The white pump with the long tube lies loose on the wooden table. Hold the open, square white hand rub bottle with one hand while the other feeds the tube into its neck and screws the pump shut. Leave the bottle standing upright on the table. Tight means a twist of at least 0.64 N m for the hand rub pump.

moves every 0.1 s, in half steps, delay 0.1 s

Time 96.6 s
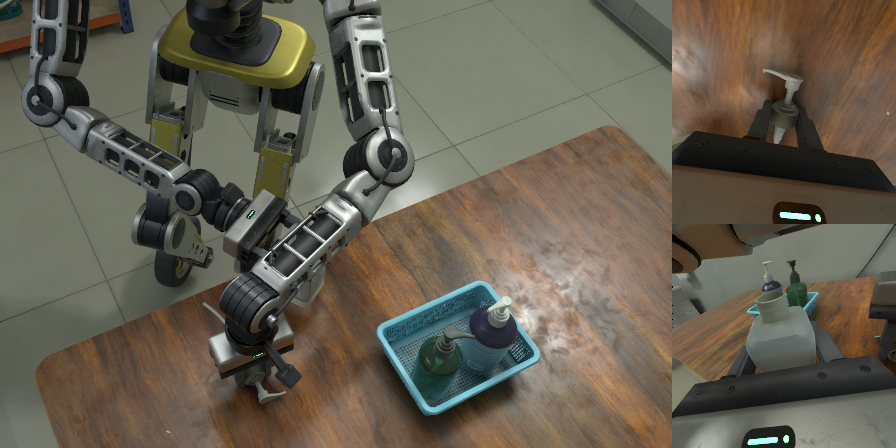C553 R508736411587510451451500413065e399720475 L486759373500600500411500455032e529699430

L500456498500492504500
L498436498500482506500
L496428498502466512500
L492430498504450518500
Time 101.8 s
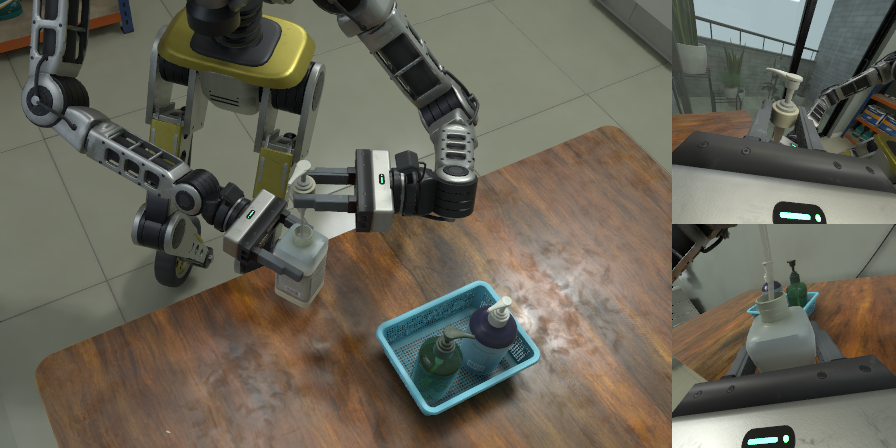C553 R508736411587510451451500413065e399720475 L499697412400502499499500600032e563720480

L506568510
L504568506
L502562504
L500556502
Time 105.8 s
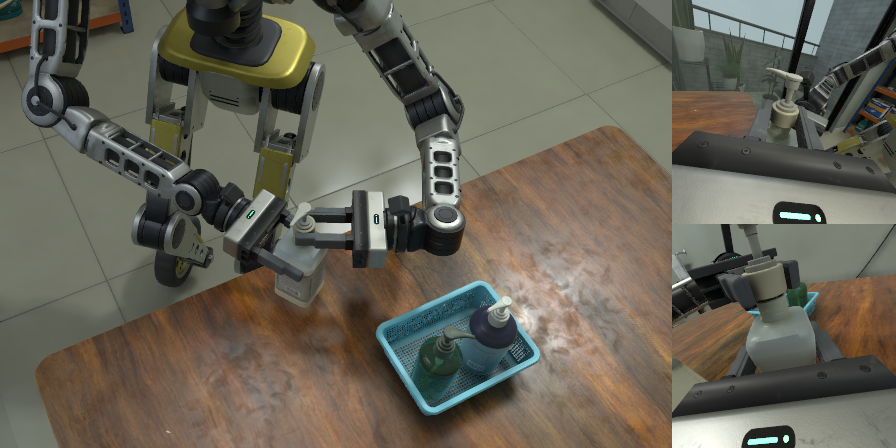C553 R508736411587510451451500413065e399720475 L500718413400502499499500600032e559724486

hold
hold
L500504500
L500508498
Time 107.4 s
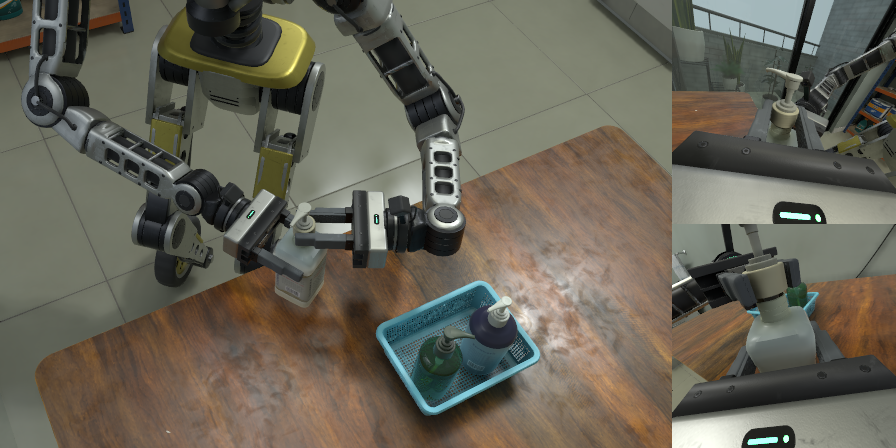C553 R508736411587510451451500413065e399720475 L500718413400502499499500600032e559724486

L500502502
L500506502
L500510500
L500512500
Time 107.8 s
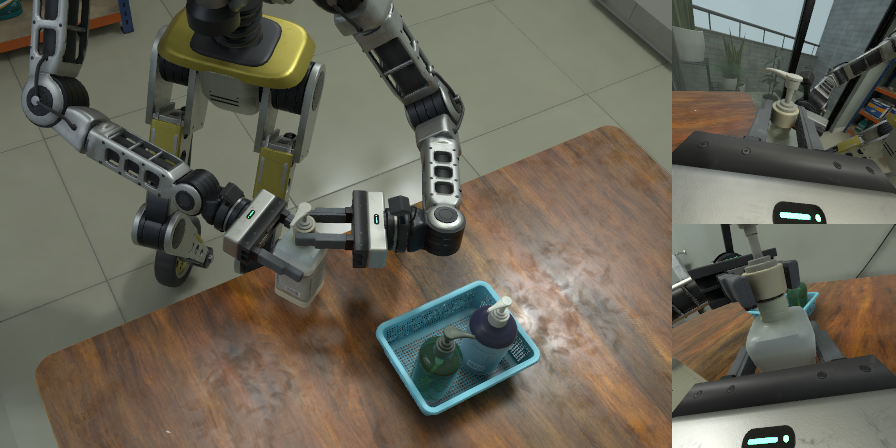C553 R508736411587510451451500413065e399720475 L500719413400502499499500600032e558725486

hold
hold
L500504500
L500498500
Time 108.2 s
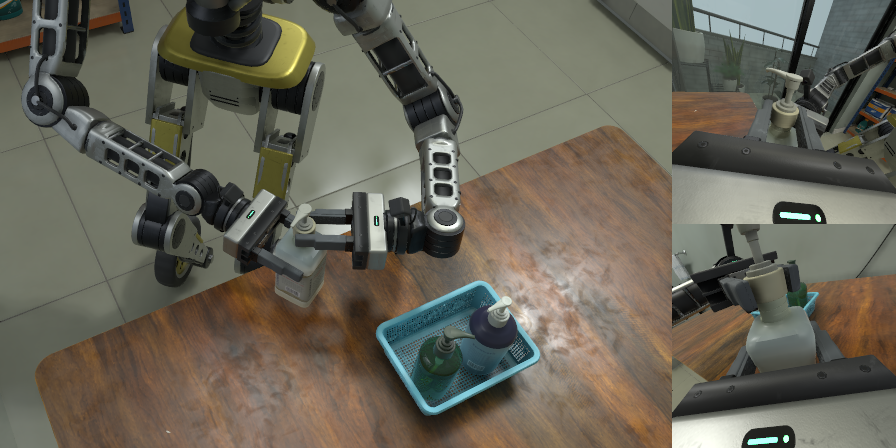C553 R508736411587510451451500413065e399720475 L500719413400501499499500600032e558725486

L500494500
L500492500
L502494500
hold
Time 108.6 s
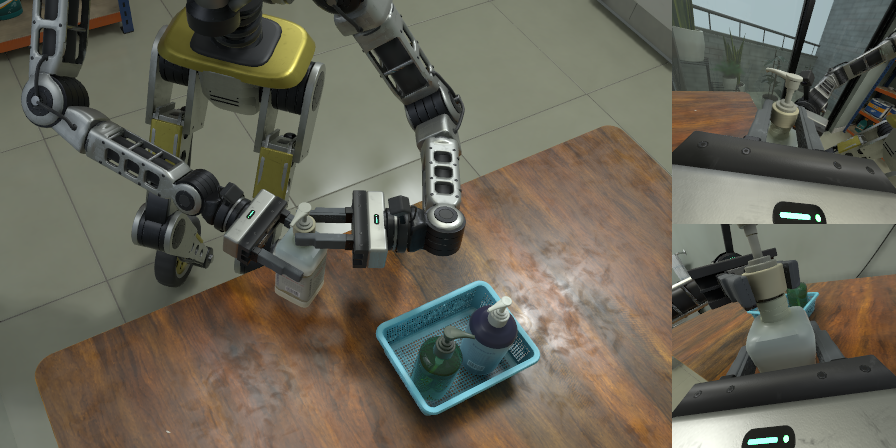C553 R508736411587510451451500413065e399720475 L500718413400502499499500600032e559724486

hold
hold
L498502500
L498502500498500500500
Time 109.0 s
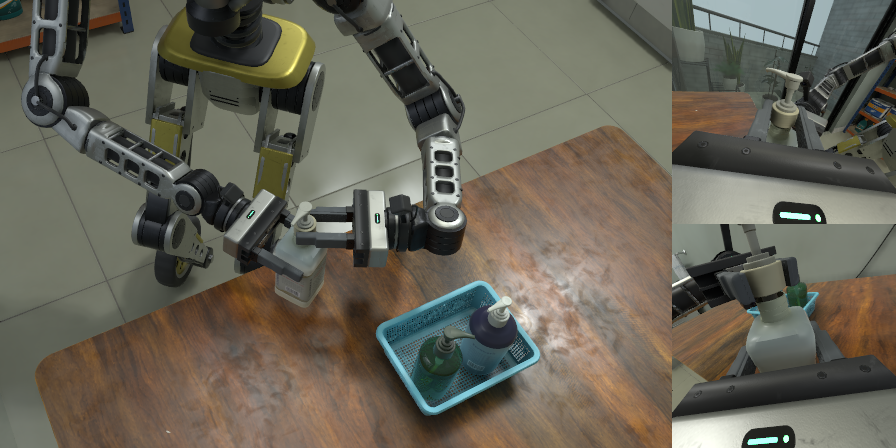C553 R508736411587510451451500413065e399720475 L500718413400502499499500600032e559724486

L498504500
hold
L498502500
hold
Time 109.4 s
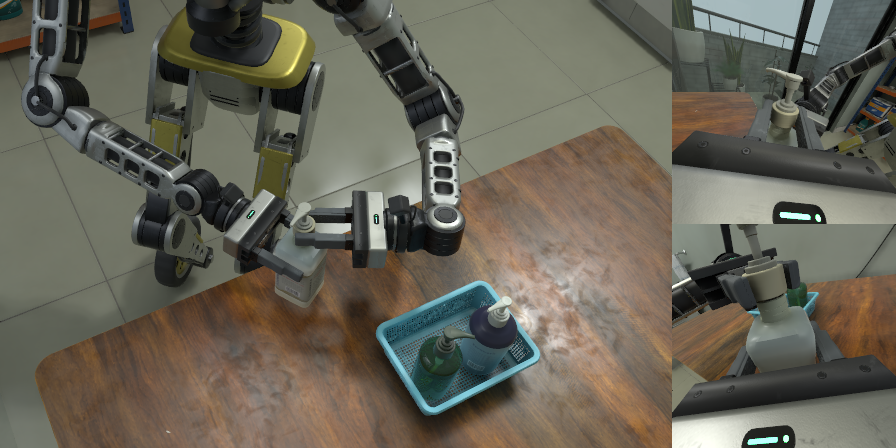C553 R508736411587510451451500413065e399720475 L500718413400502499499501600032e558725486

hold
hold
L500504500
L500506500
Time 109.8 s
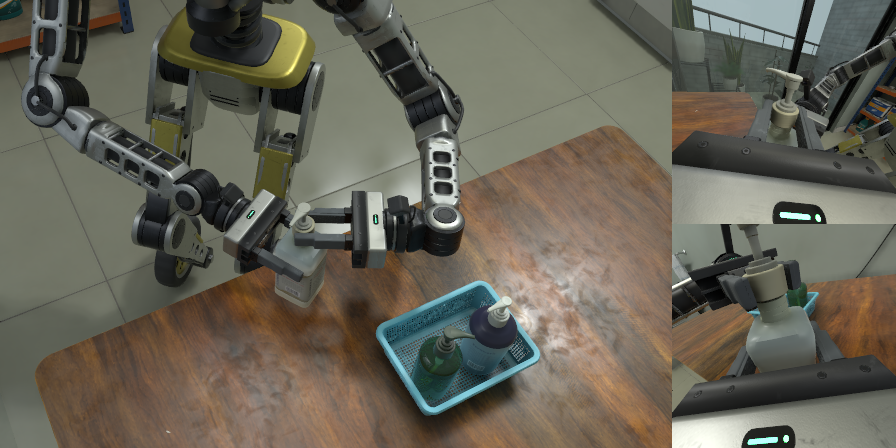C553 R508736411587510451451500413065e399720475 L500718413400502499499501600032e558725486

L502508500
L502506500
L500504500
hold
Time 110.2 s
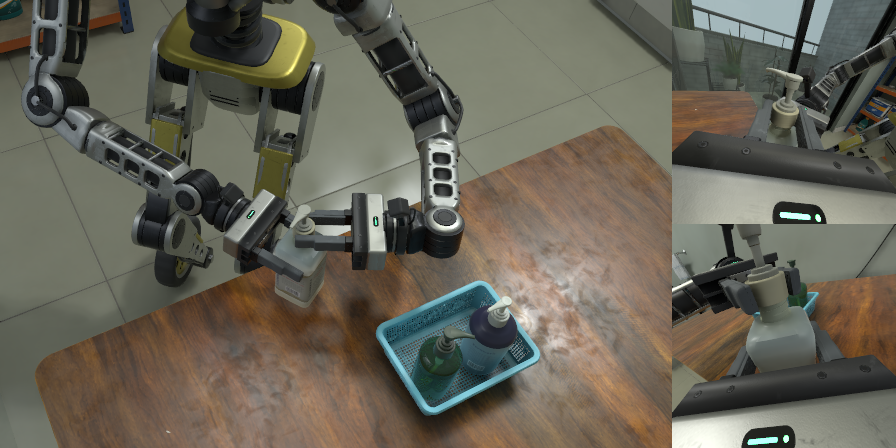C553 R508736411587510451451500413065e399720475 L500720413400502499499501600032e558725486

hold
hold
L500502500
L500504500
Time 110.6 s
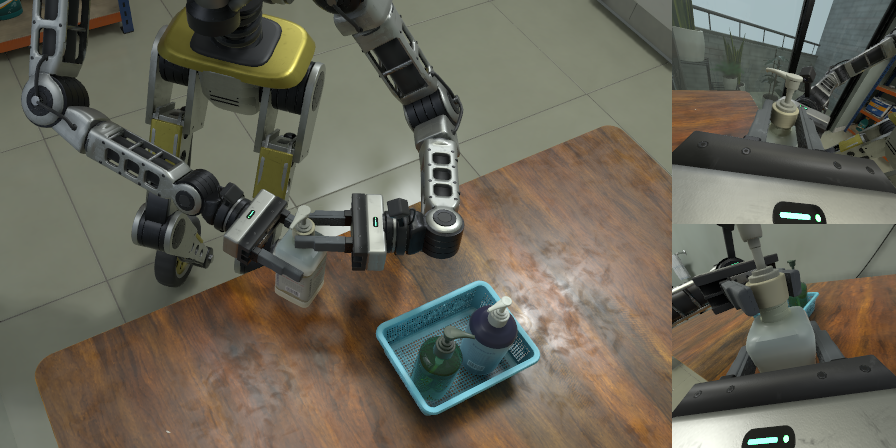C553 R508736411587510451451500413065e399720475 L500720413400502499499501600032e558725486

L500508500
L500510500
L500508500
L500506500500500500540
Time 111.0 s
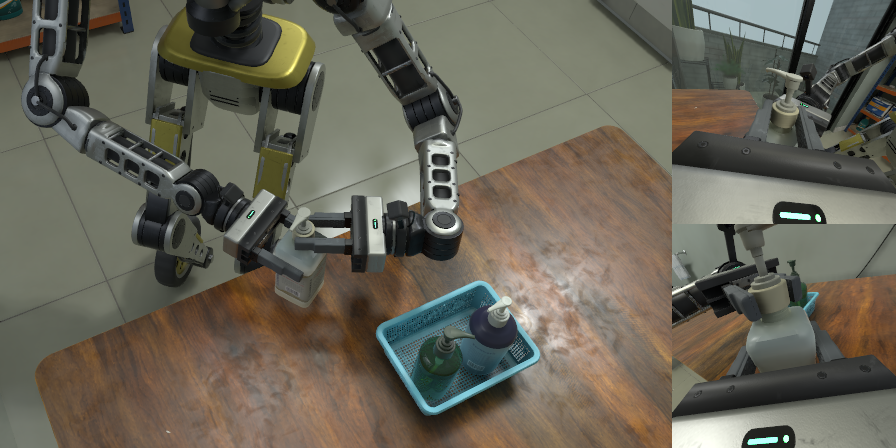C553 R508736411587510451451500413065e399720475 L500722413400502499499500600032e558725486

L502504500500500500540
L500502500500500500540
L500500500500500500534
hold
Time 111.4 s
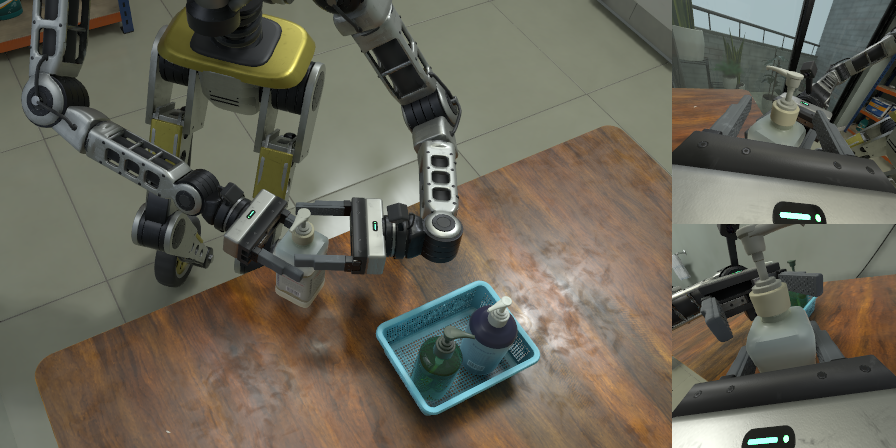C553 R508736411587510451451500413065e399720475 L500722413400502499499500600102e557725486

hold
L500498500500500496500
L500494500498500486500
L500490500496500470500
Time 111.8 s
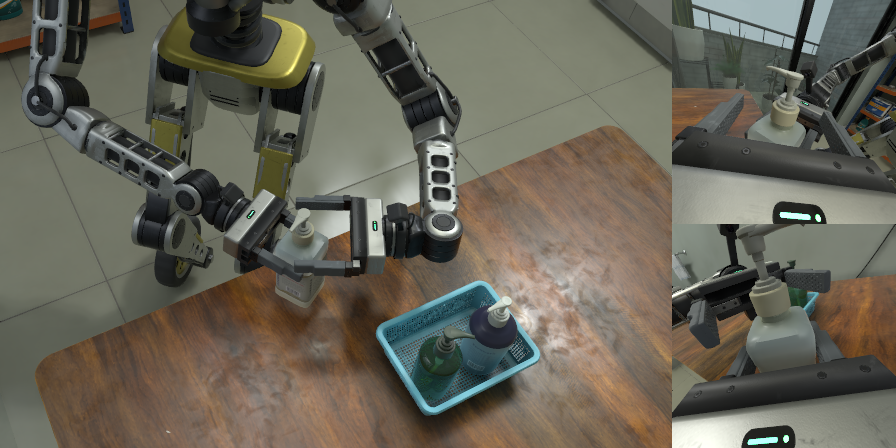C553 R508736411587510451451500413065e399720475 L500722413400504499499501600106e559724486

L500490500491502448500
L502492500485506428500
L504498502477514418500
L504504502471520418500
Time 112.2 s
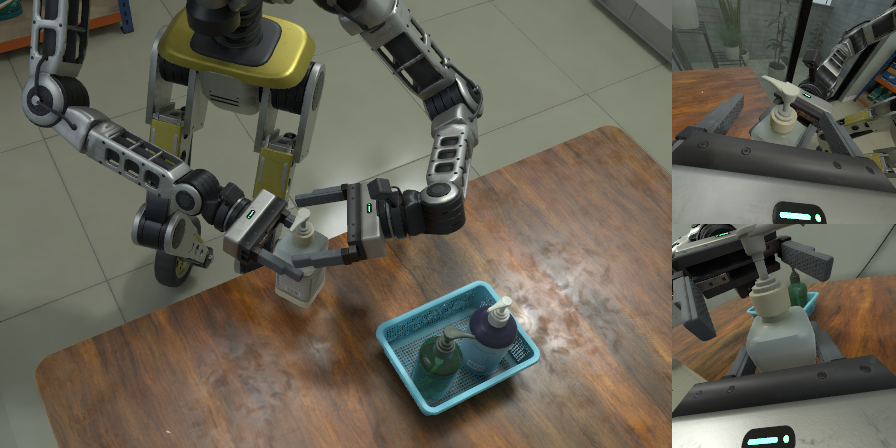C553 R508736411587510451451500413065e399720475 L500720413411545500504509599106e571710479

L506508500469530422500
L508508500469538428500e505438422
L510508500471546432500e475474420
L508508500473554434500e457494419
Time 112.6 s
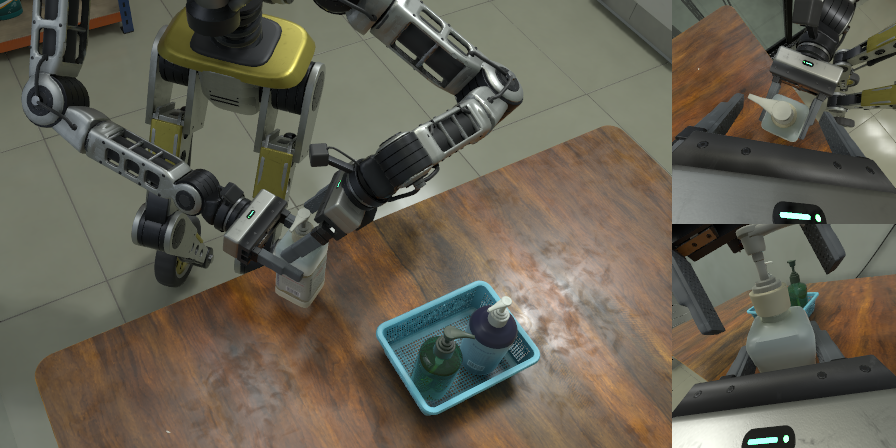C553 R508736411587510451451500413065e399720475 L501722414449586501537521591106e573697463

L506506500479560438500e455484419
L504504500487558444500e465466426
L504502498493546458500e473466444
L504502498496532474500e482476466
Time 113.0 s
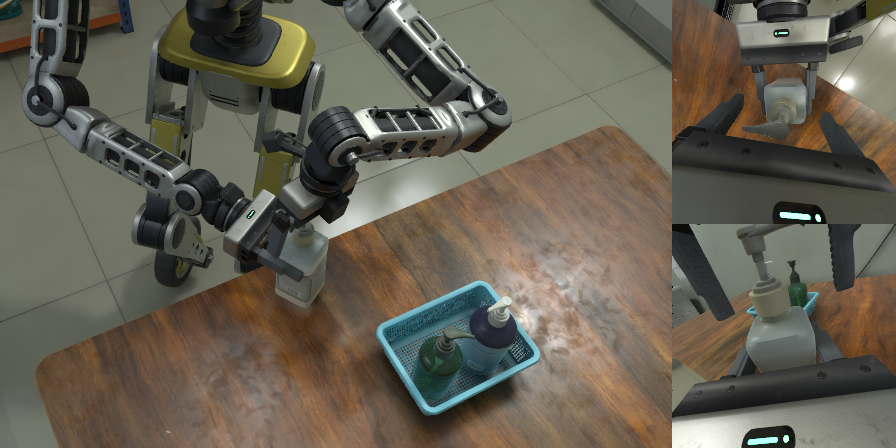C553 R508736411587510451451500413065e399720475 L503723414492600501577506564106e565692447

L502502500500516488500
hold
L500500500500500500500
hold
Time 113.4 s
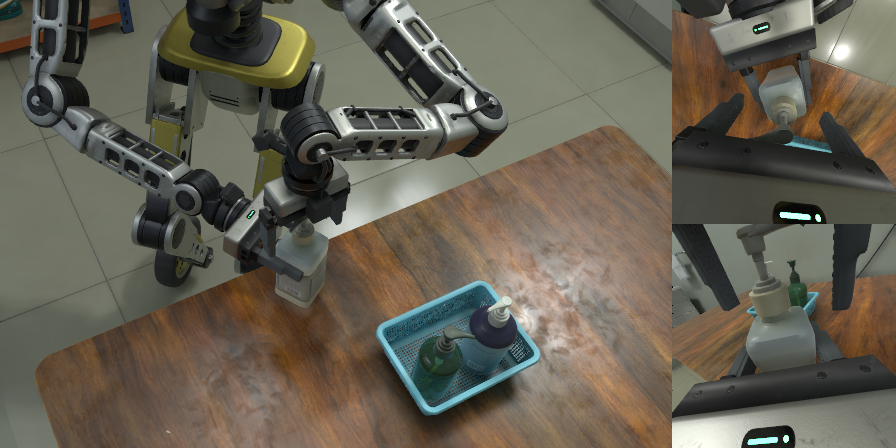C553 R508736411587510451451500413065e399720475 L503723414500600500583500555106e564691445

L500500500500508500470e504492500
L498502500500550500500e514466498
L498504500500584500460e514462498
L500502502500564500460
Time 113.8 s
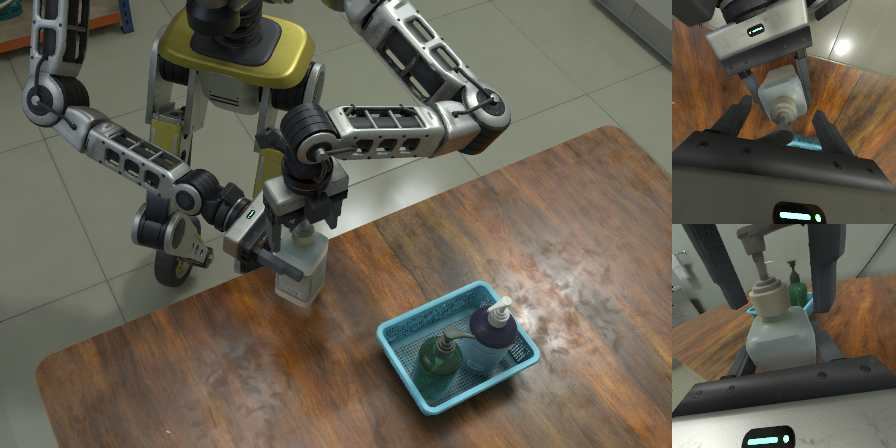C553 R508736411587510451451500413065e399720475 L503724414500600500594500533062e565686445

L500502502500526500460
L500502500500504502464
L500500500502506500500
L500500500502542500500
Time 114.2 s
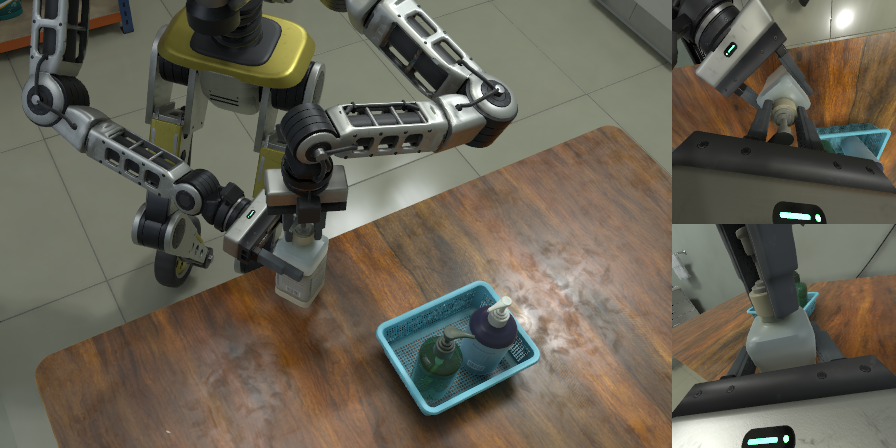C553 R508736411587511451451500413065e399720475 L503724414500600500599500513032e566685445

L500500500500582500500
L500500500500600500500
L500500500500604500500
L500500500500606500500
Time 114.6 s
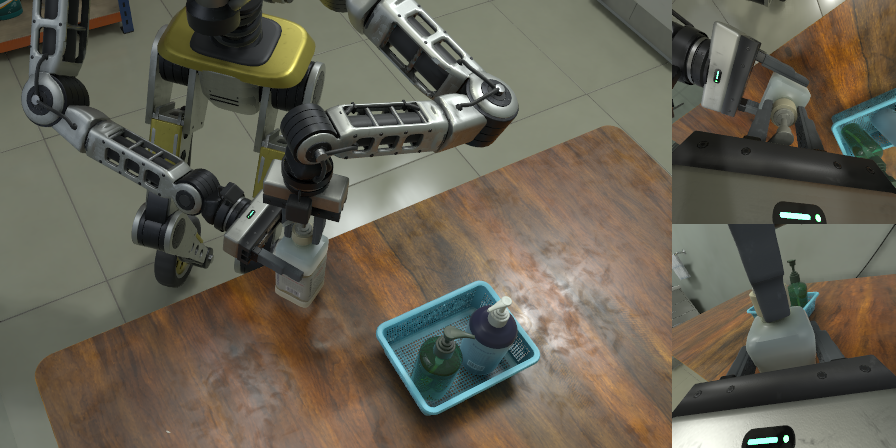C553 R508736411587511451451500413065e399720475 L503724414500600500590500456032e566684445

L500500500500606500500
L500500500502604500500
L500500500502604500500
L500500500500604500500
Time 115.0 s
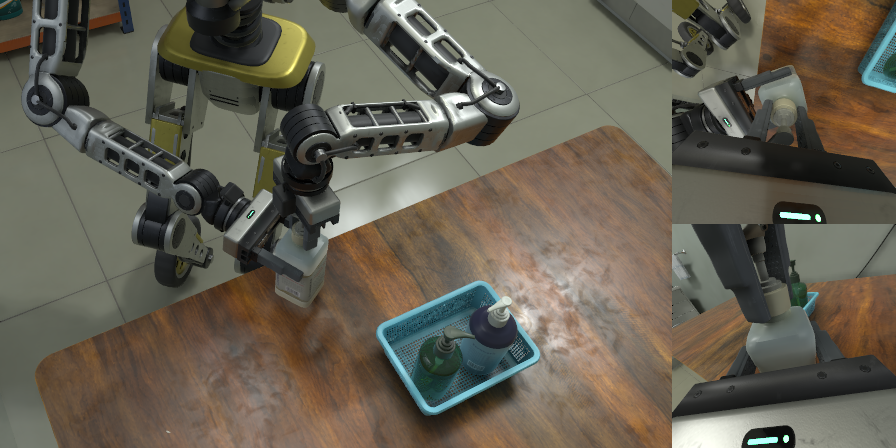C553 R508736411587511451451500413065e399720475 L503724414500600500533500406032e566684445

L500500502500606500500
L500500500502606500500
L500500500502604500500e502490498
L500498502502604500500
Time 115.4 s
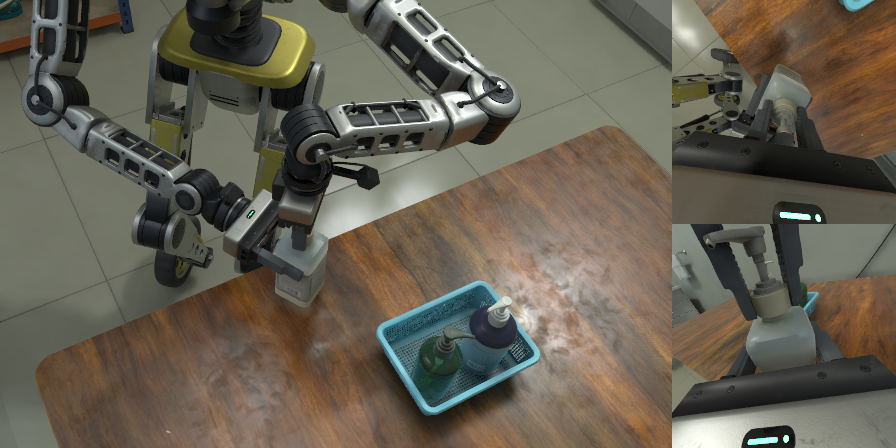C553 R508736411587511451451500413065e399720475 L503724413500600500457500410032e566682445

L500498502502606500500
L500498502502606500500
L500500502502604500500
L500498502502604500500
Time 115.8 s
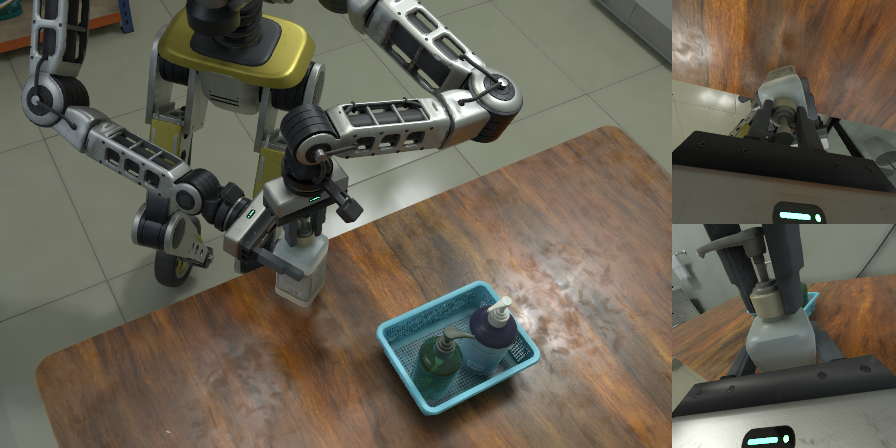C553 R508736411587510451451500413065e399720475 L503724414500600500406500466032e567682445

L500498502502604500500
L500498500502606500500
L500498500502602500500
L500498500502578500500
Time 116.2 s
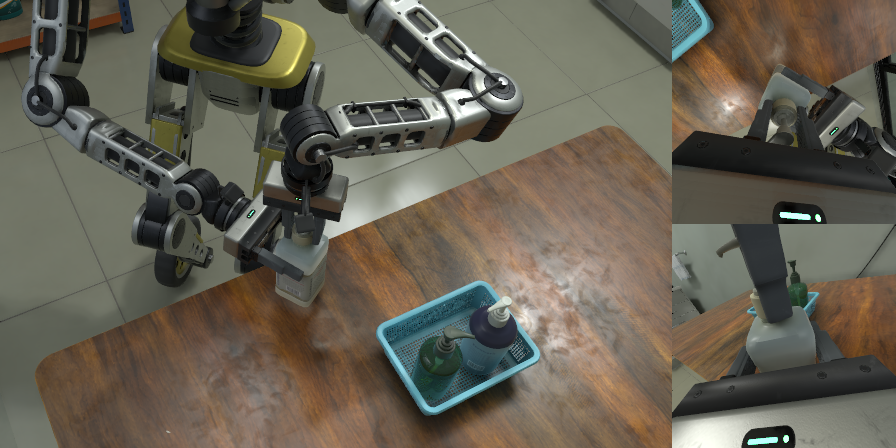C553 R508736411587510451451500413065e399720475 L503724414500600500409500542032e567681445

L500498502500552500540
L500498502500528500540
L500498500502510500540
L500500500502500500520
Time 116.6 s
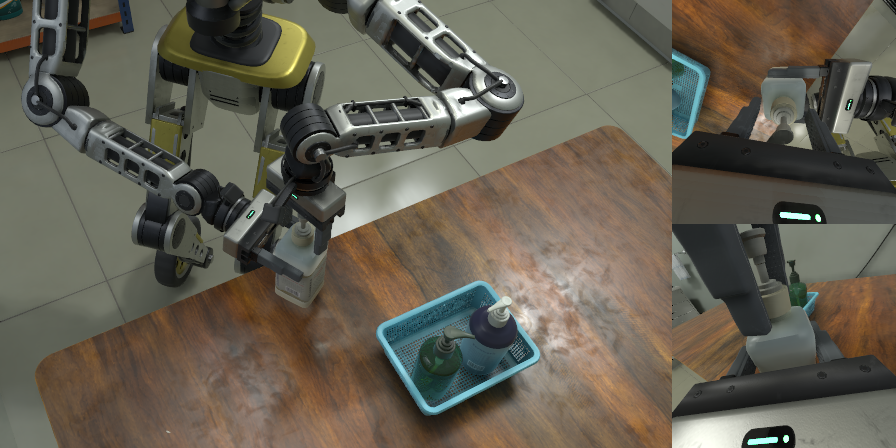C553 R508736411587510451451500413065e399720475 L503724414500600500428500570086e567681445

hold
hold
L500500500500492500500
L500500500500454500500
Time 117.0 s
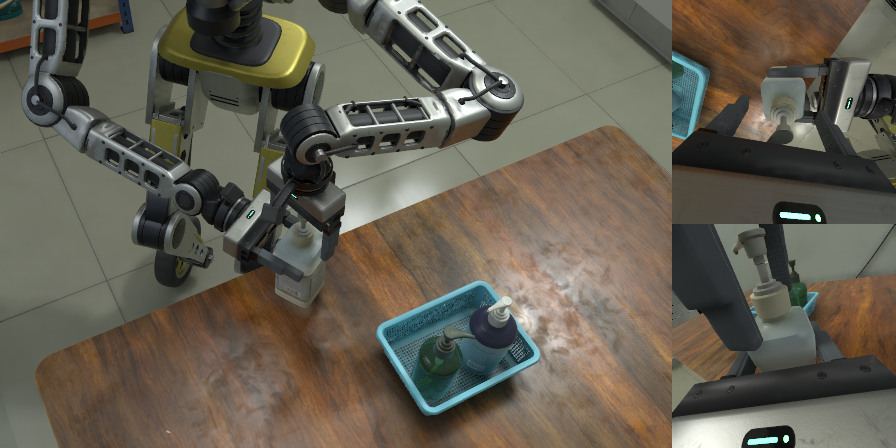C553 R508736411587511451451500413065e399720475 L503724414500600500428500569092e567681445

L500500500500412500500e502496500
L500500498500392500500
L502500498500390500500
L500502500500390500500
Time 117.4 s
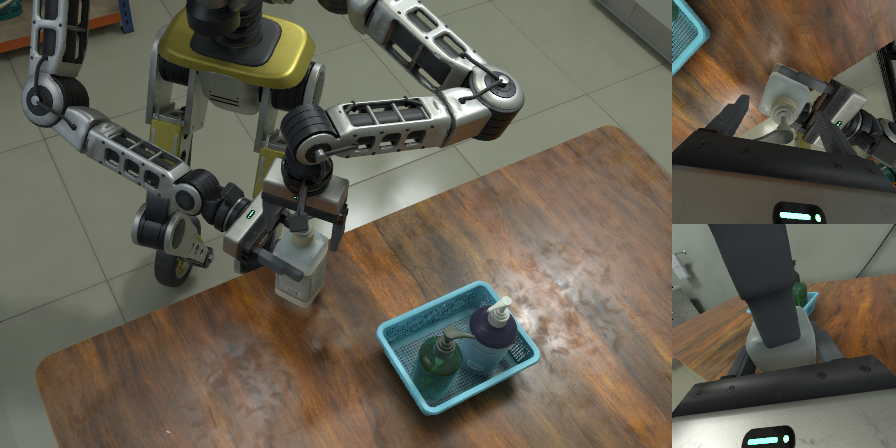C553 R508736411587511451451500413065e399720475 L503724414500600500401500513092e567681445

L500502502500388498500
L500500500500388498500
L500500500498388500500
L500500500500388500500
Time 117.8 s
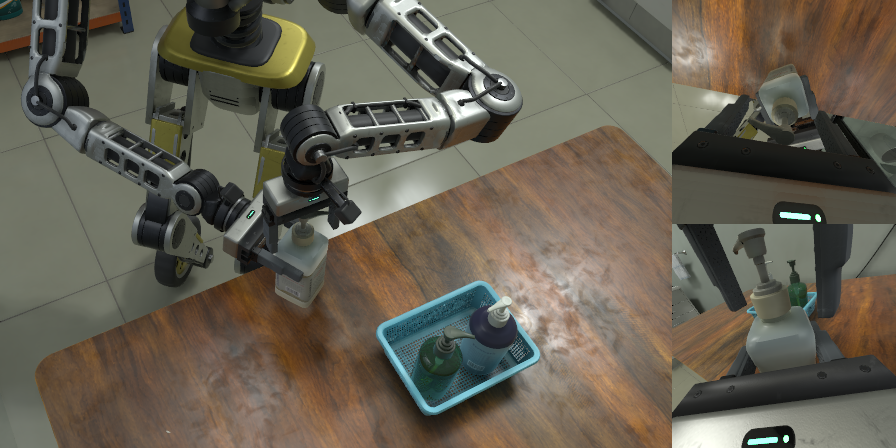C553 R508736411587510451451500413065e399720475 L503724414500600500424500435092e567682445

L500500500500388500500
L500500500500390500500
L500500500500390500500
L500500500500388500500e500500500
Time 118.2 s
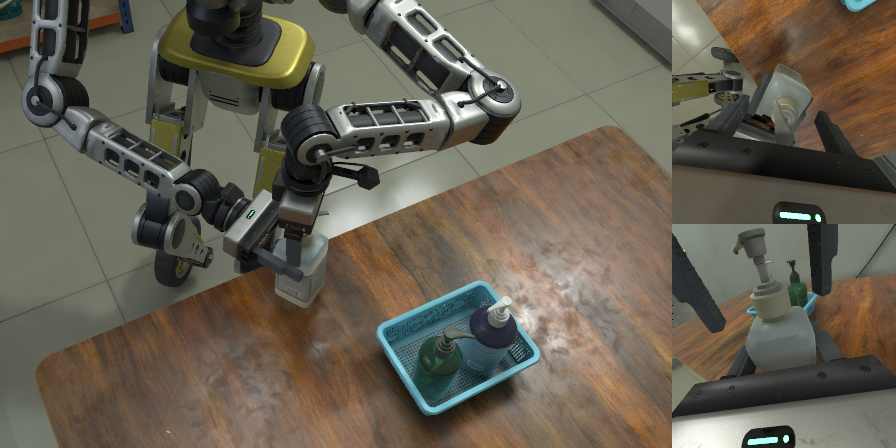C553 R508736411587511451451500413065e399720475 L503724414500600500496500400092e566684445

L500500500500388500500
L500500500500388500500
L500502500500390500500
L500502500500390500500
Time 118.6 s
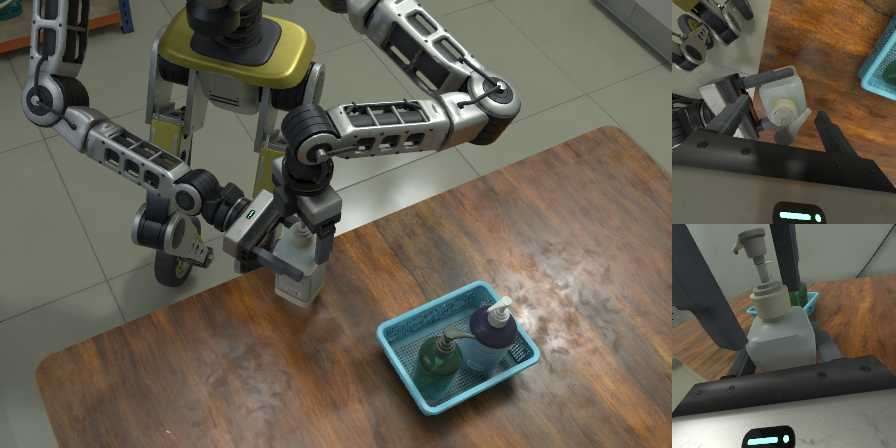C553 R508736411587511451451500413065e399720475 L503724414500600500571500430092e566684445

L500500500500388500500
L500500500500388500500
L500500500500388500500
L500500500500388500500e500500500
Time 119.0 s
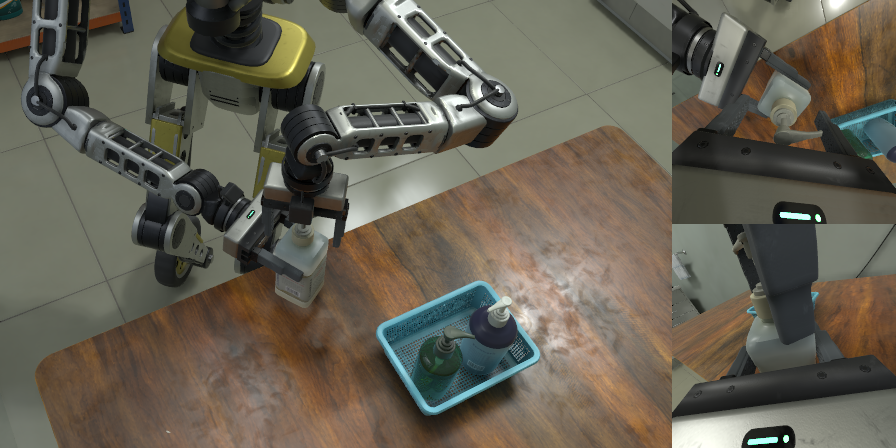C553 R508736411587511451451500413065e399720475 L503724414500600500600500505092e566686445

L500500500500390500500
L500500500500390500500
L500500500500394500500
L500500500500416500500
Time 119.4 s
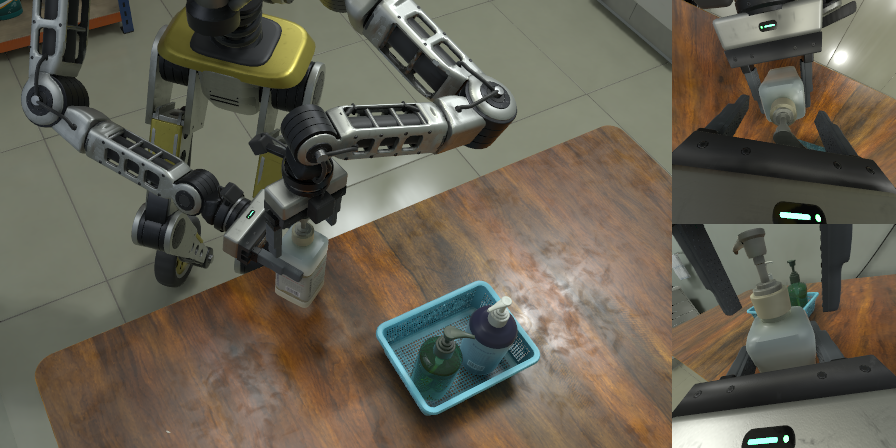C553 R508736411587511451451500413065e399720475 L503724414500600500564500576092e565687445

L500500500500446500460
L500502500500474500460
L500500500500492500460
L500500500500498500460
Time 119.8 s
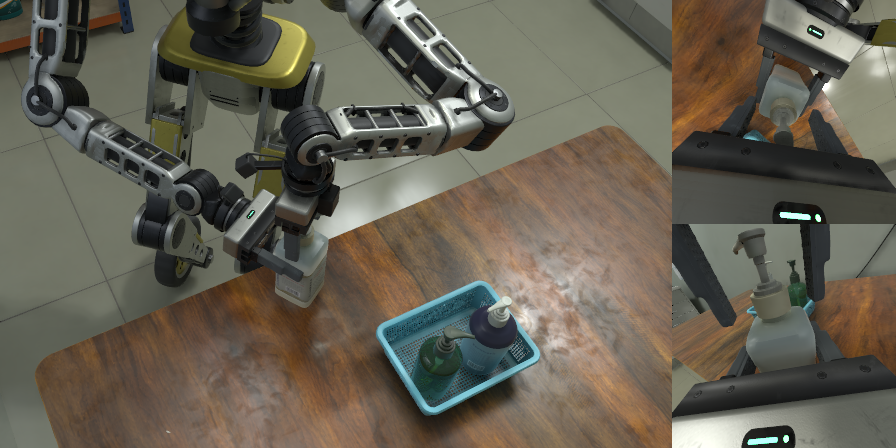C553 R508736411587511451451500413065e399720475 L503724414500600500534500594050e565687445

L500500500500500500460
L500500500500500500490
L500500500500508500490
L500500500500546500490
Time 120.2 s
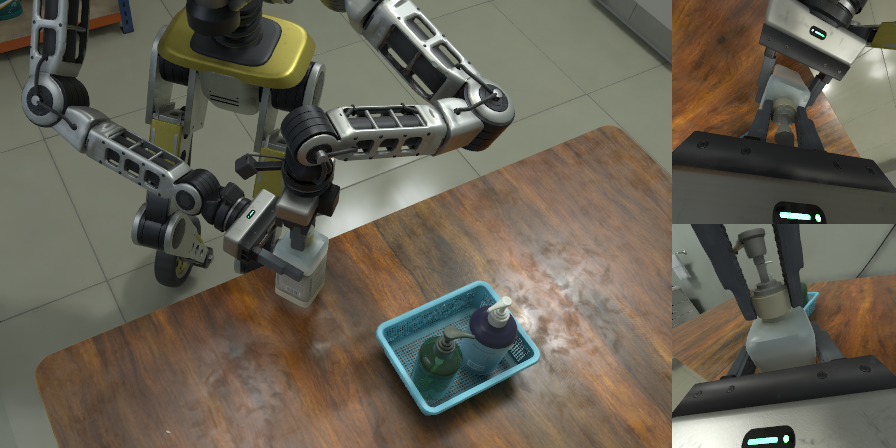C553 R508736411587510451451500413065e399720475 L503724414500600500534500594032e565687445

L500500500500586500500
L500500500500604500500
L500500500500608500500
L500500500500610500500
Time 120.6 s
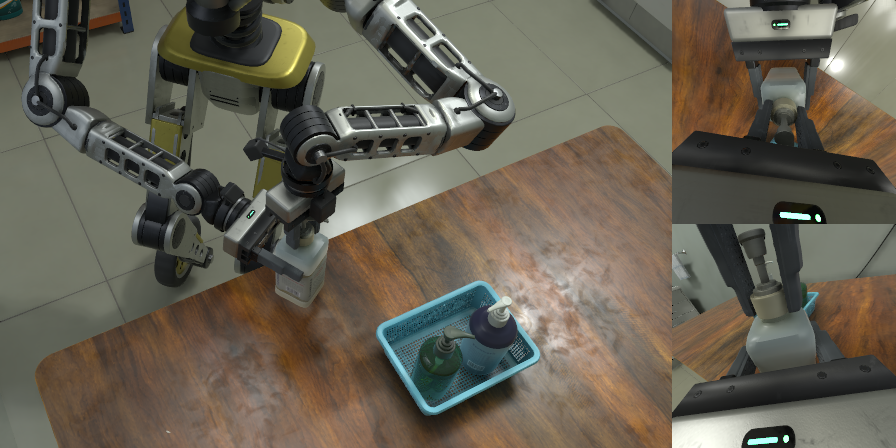C553 R508736411587510451451500413065e399720475 L503724414500600500582500557032e565686445

L500500500500610502500
L500500500500610502500
L500500500500610500500e504488500
L500500502500608500500
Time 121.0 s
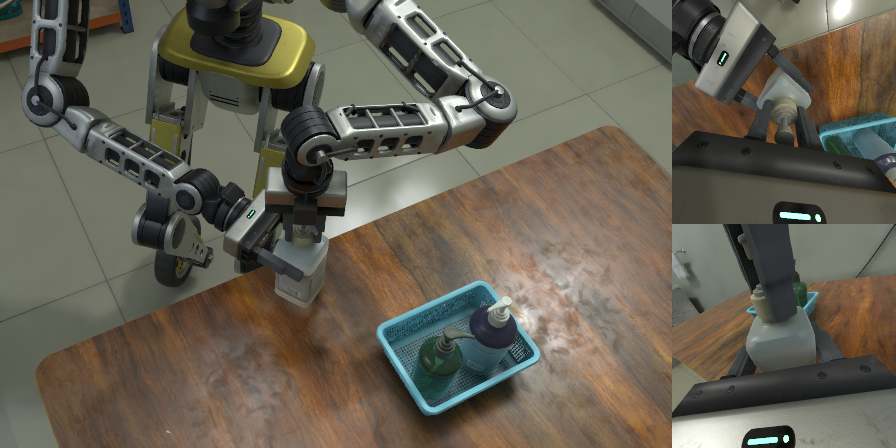C553 R508736411587511451451500413065e399720475 L503724414500600500598500479032e566685445

L500498502502608500500
L500498500502610500500
L500498500502610502500
L500498502502608502500
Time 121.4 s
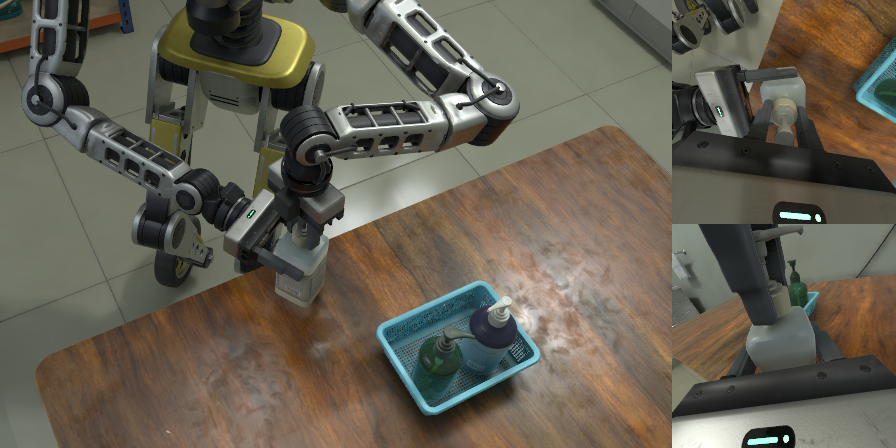C553 R508736411587511451451500413065e399720475 L503725414501600500552499414032e566684445

L500498502502608500500
L500498502502610500500
L500498500502610500500
L500498502502610500500
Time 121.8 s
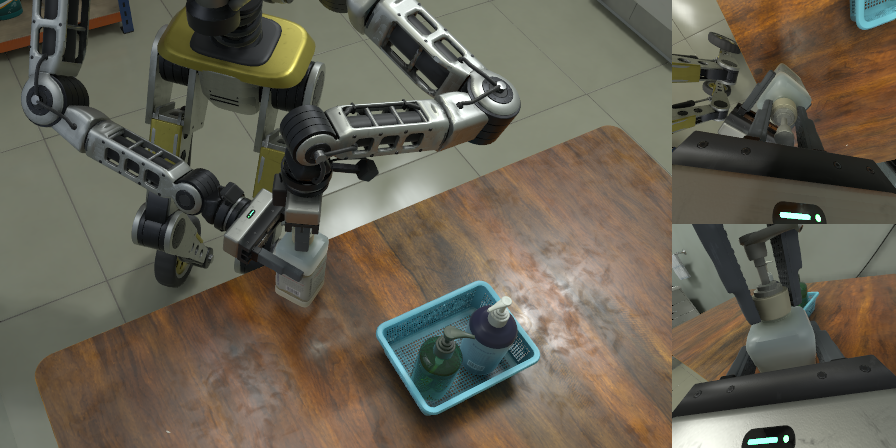C553 R508736411587511451451500413065e399720475 L503725414500600499474500403032e566683445

L500498502502604500500
L500498502502582500500
L500498502502556500500
L500498502502532500500
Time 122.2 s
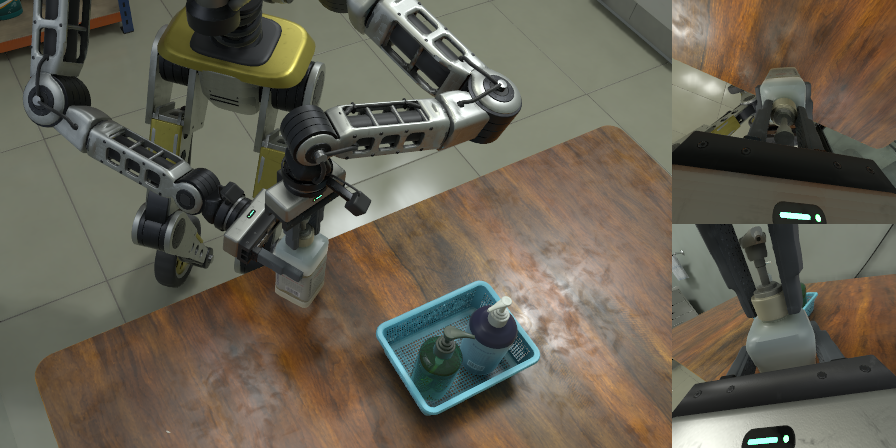C553 R508736411586511450449500414065e400722477 L503725413500600499421499439032e567683445

hold
hold
R502502504500492500539
hold
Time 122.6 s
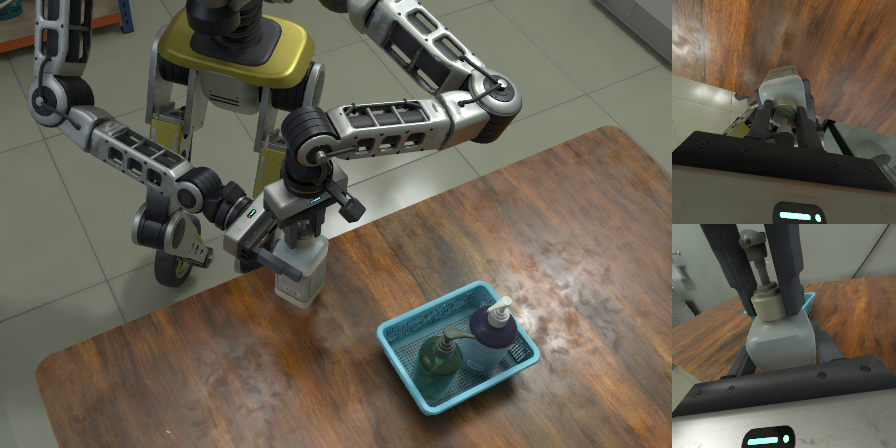C553 R507736410585510449448500414065e400722477 L503725413500600499417499444032e567683445

hold
hold
R498498502 L500498500500500500500
R490498506
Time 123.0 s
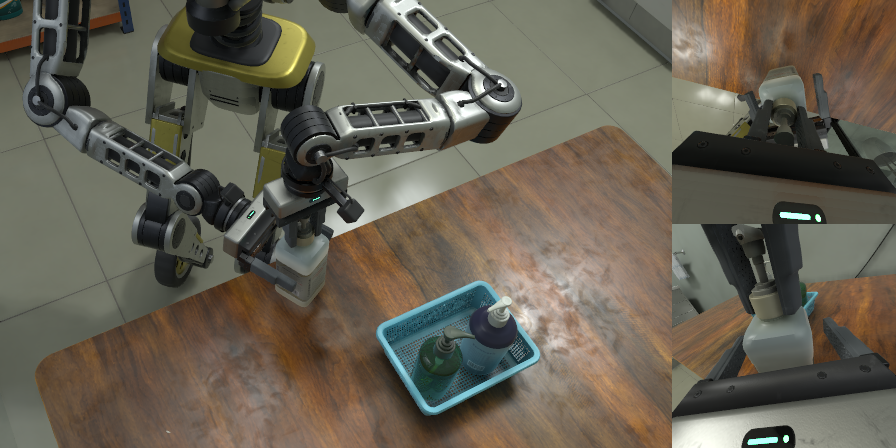C553 R508736411587511451451500413104e399720475 L503725414500600500415500447032e567682445

R480498512
R462496522 L500496500500498500500
R442494533 L502492500500496500500
R427488541e427512543 L508484502500490500500
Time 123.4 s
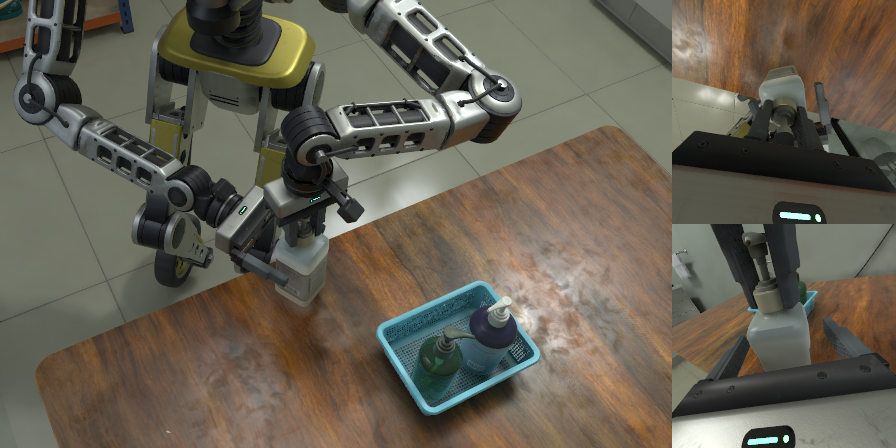C553 R501735414587511452451500413104e390722479 L503724414500600500416500446032e567682445

R421482543 L522476504500484500500
R425476543 L554472507500468500500
R432472537 L586476513500452500500
R452476529 L610486517500442500500
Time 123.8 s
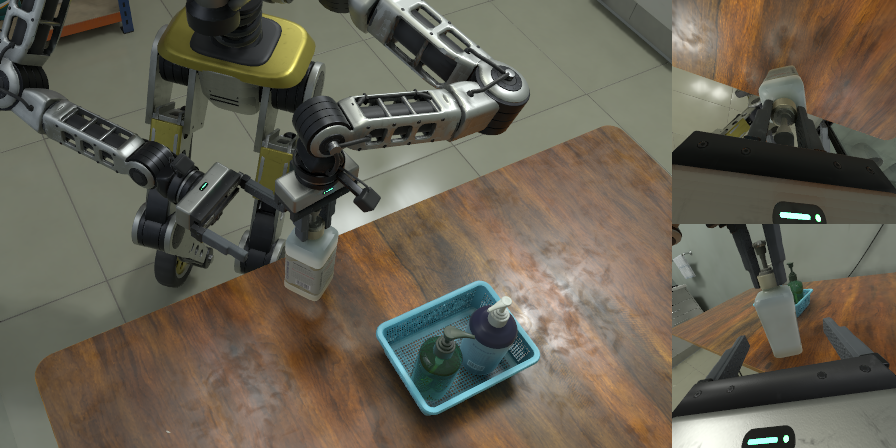C553 R485731423587511452451500413104e374722488 L511719415500600500427500432032e574677453

R470484518 L622494518500436498500
R486492508 L628500518500432498500
L626504518500432498500
L618510518500438498500e519440588
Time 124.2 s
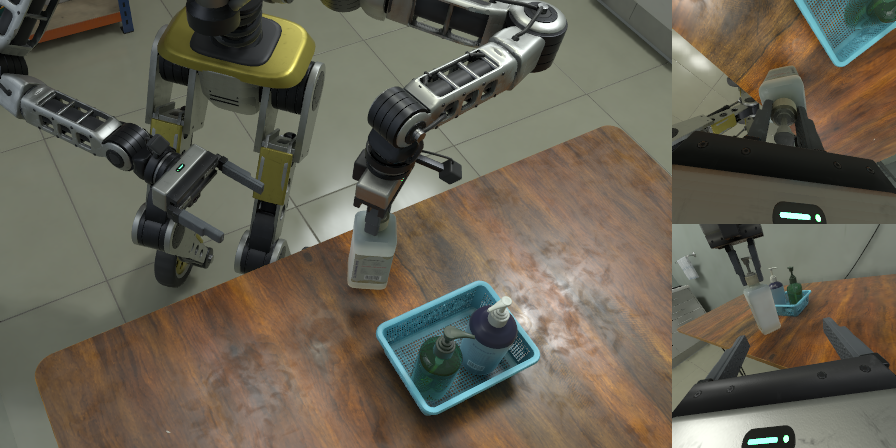C553 R479728427587511452451500413104e370720491 L537718419500600500467500406032e586660476

L604516515500446500500e509458568
L570520509500462500500
L538522506500480498500
L514520504500492498500
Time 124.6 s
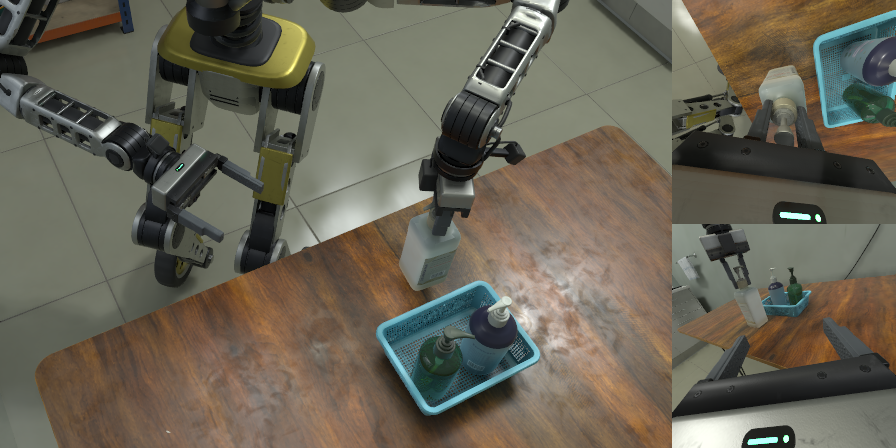C553 R479728427587511452451500413104e370720491 L556722421500600500501500400032e587654486

L504512500
L500506500
hold
hold
